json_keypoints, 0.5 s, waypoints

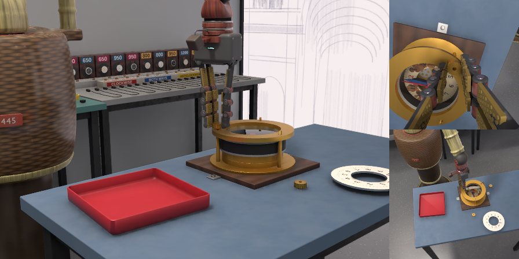R 436 412 116, 0 1 -100, -86 -50 0, 22. Camera 1341 -67 334, -88 41 -23, 43 90 -1
{"arm": {"points": [435.6, 411.2, 235.5, 453.8, 422.5, 115.6, 417.4, 401.3, 115.4]}}

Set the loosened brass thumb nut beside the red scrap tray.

{"arm": {"points": [434.0, 410.4, 239.1, 437.3, 426.0, 119.0, 431.2, 394.2, 119.1]}}
